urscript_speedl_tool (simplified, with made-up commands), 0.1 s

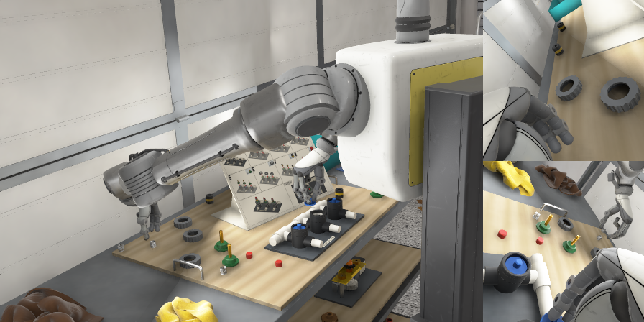R 161 617 1536, 0 100 0, -97 0 -26, 3, tips 17 39 134, 25 58 136, 7 59 135, -11 46 61. L -324 677 1502, 0 100 0, -24 0 -97, 39, tips 14 -23 134, 26 -78 135, 6 -79 135, -11 -43 71. Base. Camera 741, -2 30 95, 100 7 0

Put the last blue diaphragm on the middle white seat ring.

right: speedl(in_tool([0.000, 0.004, 0.003, 0.00, 0.00, 0.00]), a=5)
right: rq_move(255)
right: set_thumb([0.000, 0.000, 0.000])
right: set_index([0.000, 0.000, 0.000])
right: set_middle([0.000, 0.000, 0.000])
right: set_ring([0.000, 0.000, 0.000])
left: speedl(in_tool([0.000, 0.000, 0.000, 0.00, 0.00, 0.00]), a=5)
left: rq_move(159)
left: set_thumb([0.000, 0.000, 0.000])
left: set_index([0.000, 0.000, 0.000])
left: set_middle([0.000, 0.000, 0.000])
left: set_ring([0.000, 0.000, 0.000])
set_base([0.000, 0.000, 0.00])
